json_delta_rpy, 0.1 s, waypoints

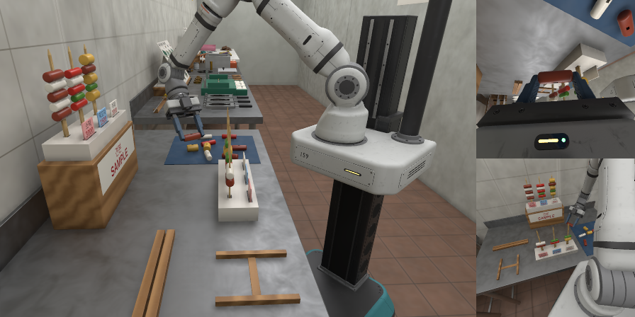R 364 -347 122, 11 63 -77, -99 16 -1, 59. Base. Camera 908 454 451, -63 -67 -39, -73 68 1

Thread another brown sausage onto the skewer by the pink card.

{"arm": {"position": {"x": 22.1, "y": 56.6, "z": 36.9}, "rotation": {"roll": 0.7, "pitch": -0.2, "yaw": 13.6}, "grip": 0.48}, "base": {"forward": 0.6, "left": 0.1, "turn_left": -0.1}}
